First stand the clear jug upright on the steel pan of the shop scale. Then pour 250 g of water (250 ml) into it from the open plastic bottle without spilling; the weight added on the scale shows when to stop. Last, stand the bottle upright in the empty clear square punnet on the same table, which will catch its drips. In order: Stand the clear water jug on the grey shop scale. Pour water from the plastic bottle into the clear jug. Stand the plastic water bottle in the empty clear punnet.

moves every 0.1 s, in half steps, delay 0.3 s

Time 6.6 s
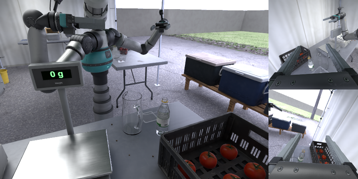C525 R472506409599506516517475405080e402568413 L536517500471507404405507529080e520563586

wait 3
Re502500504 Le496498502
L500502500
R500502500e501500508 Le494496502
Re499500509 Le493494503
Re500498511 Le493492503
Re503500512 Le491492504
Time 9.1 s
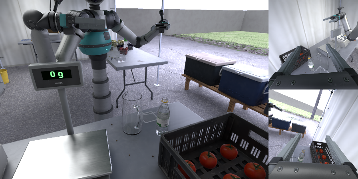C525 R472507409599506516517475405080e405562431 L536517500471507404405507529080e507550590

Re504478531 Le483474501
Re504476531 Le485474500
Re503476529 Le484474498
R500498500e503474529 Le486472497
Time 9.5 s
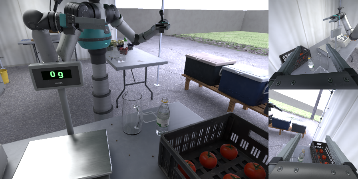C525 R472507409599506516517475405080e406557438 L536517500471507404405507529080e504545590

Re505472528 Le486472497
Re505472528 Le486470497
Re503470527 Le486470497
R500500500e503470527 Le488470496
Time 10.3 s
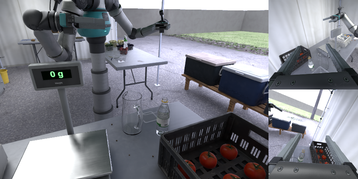C525 R472507409599506516517475405080e408546451 L536517501471507404405507529080e497532589

Re505466522 Le491468493
Re503468518 L502500499e491472495
Re502474514 Le494476496
R501500497500500500500e502478510 L500498500e494480496
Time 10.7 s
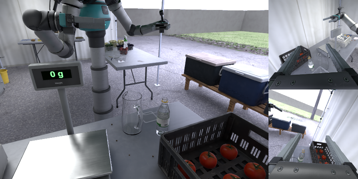C525 R472506409599506516517475405080e409538456 L536517500471507405405507529080e495526588

Re502480510 Le494482496
R500498500e501482508 Le497484497
Re501484508 Le497486497
hold
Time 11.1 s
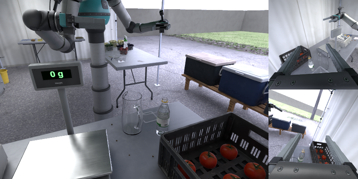C525 R472507409599506516517475405080e410532460 L536517500471507404405507529080e493520587

Re502488504 Le497490499
hold
R500498500 L500498500
hold
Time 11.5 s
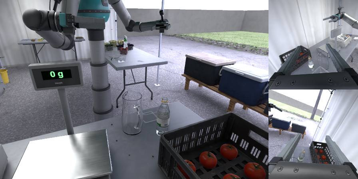C525 R472507409599506516517475405080e410529461 L536517501471507405405507529080e492517586

hold
hold
hold
R504496498499500498500
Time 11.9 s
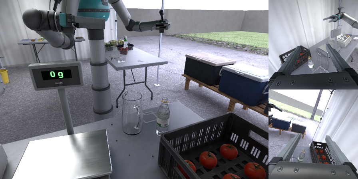C525 R472506409599506516517475405080e410528461 L536517500471507405405507529080e492516586

R512492497e498494496
R524486494500500496500e494492492
R534480493500498494500e492494486
R542476491499498492500e492494480
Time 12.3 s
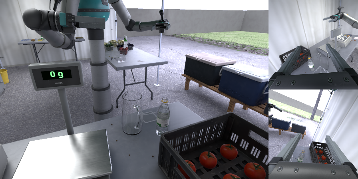C525 R473506409599506516517475405080e411528461 L536517501471507405405507529080e492516586

R551472492501500491500e491492478
R559470495502500490500e488490477
R567468500504498490500e489490472
R571472505506498489500e487488469
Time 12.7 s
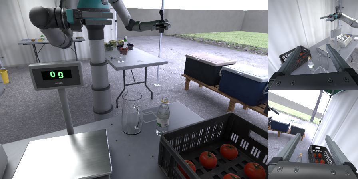C525 R481501407599501517517474405080e409527458 L536517500471507405405507529080e492516586

R576478510508500492500e484486468
R578486515510502494500e484482468
R578496522515502494500e484480468
R575512525516502498500e485480465
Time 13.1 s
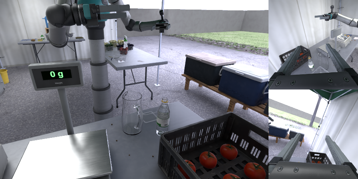C525 R496495407598493518516476404080e407524452 L536517500471507405405507529080e492516586

R571528529519504503500e485478463
R565544531520508507500e483474464
R555560533520510511500e484472466
R540578533520512516500e484472466
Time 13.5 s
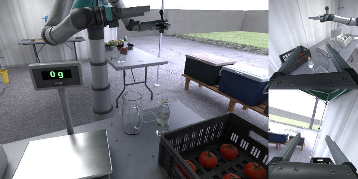C525 R513496412598489516514486402080e403520444 L536517501471507405405507529080e492516586

R526592532519514520500e484472466
R510602530516516524500e484470468
R493610525513518527500
R478614520510518528500
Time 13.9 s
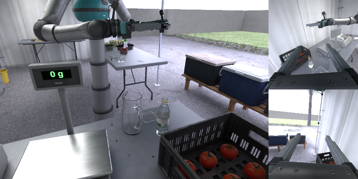C525 R524510419600496507507502400080e400514437 L536517501471507405405507529080e492516586

R463614515506520530500e489468472
R448610511504520531500e490470476
R440604506501518530500e492470475
R434592502498516527500e494472476
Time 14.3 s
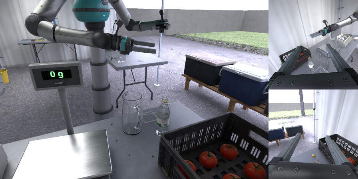C525 R521534424599516494492511401080e397508430 L536517501471507405405507529080e492516586

R434578497496514526500e495474478
R438564496497512523500e495478483
R444552495495512519500e496482486
R453540496495510515500e498486490
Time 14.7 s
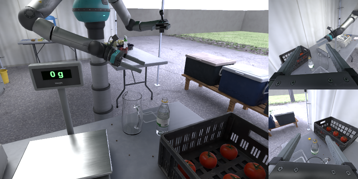C525 R508556426591536482477508403080e395502426 L536517501471507405405507529080e492516586

R466526497496506510500e500490494
R480516498499502507500
hold
hold
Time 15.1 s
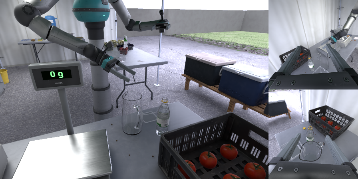C525 R496566425584547473469501405080e394498423 L536517501471507405405507529080e492516586

hold
hold
hold
R501504502501504502500
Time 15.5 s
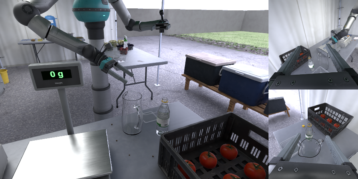C525 R495567425583549473469500405080e394498422 L536517501471507405405507529080e492516586

R502510506502508506490
R508520514506512508500
R510528520507518512483
R511538526509524516500
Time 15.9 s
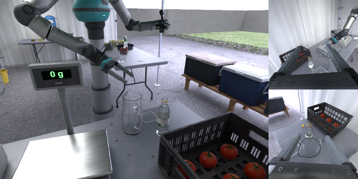C525 R495568425582550472467500406080e394498422 L536517500471507405405507529080e492516586

R511544532510526520488
R512546534512528523500
R513548531512528523491
R519554525512524519500
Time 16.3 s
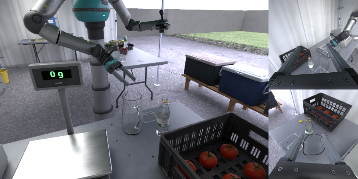C525 R497575430572559463453502412056e399506427 L536517500471507405405507529080e492516586

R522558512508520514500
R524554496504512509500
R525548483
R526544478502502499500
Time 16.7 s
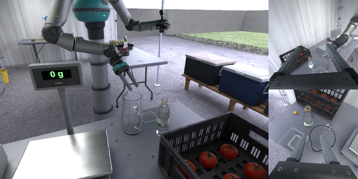C525 R501586436554572457437501422043e409517436 L536517501471507405405507529080e492516586

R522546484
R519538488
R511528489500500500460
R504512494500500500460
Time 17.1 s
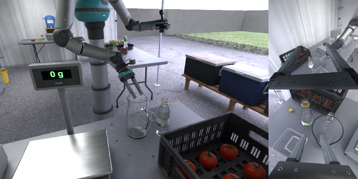C525 R506596432550574455434500425043e417522441 L536517501471507405405507529080e492516586

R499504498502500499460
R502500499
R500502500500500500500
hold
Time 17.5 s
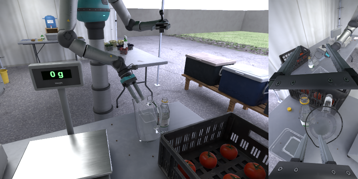C525 R508601431550574456434500425029e421523443 L536517501471507405405507529080e492516586

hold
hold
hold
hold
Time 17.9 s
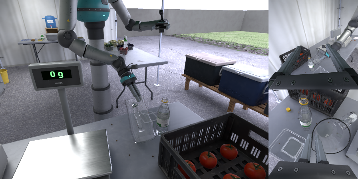C525 R508600430549573453433498426010e421523443 L536517501471507405405507529080e492516586

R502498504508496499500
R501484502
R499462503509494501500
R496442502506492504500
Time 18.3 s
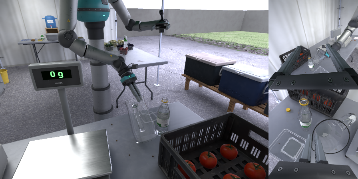C525 R508600430549573453433496426009e422523443 L536517501471507405405507529080e492516586

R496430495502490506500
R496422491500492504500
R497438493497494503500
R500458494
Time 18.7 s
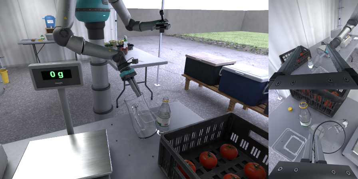C525 R507592430547578458436497423005e419520437 L536517500471507405405507529080e492516586

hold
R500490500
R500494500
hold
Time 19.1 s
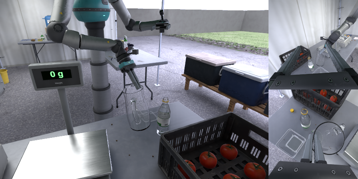C525 R506582429546579460439496421005e417515430 L536517500471507405405507529080e492516586

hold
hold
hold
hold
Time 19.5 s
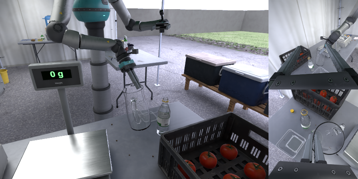C525 R506581429547579460439496421005e417515430 L536517500471507405405507529080e492516586

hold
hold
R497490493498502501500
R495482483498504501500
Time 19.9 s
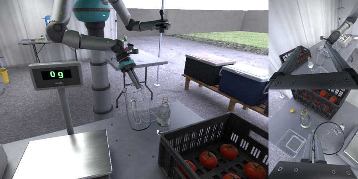C525 R506581429547579460439496421005e417515430 L536517500471507405405507529080e492516586

R494472464496510502500
R490464450496514502500e496490486 L500500500
R487454432497518503500
R482448421497522503500
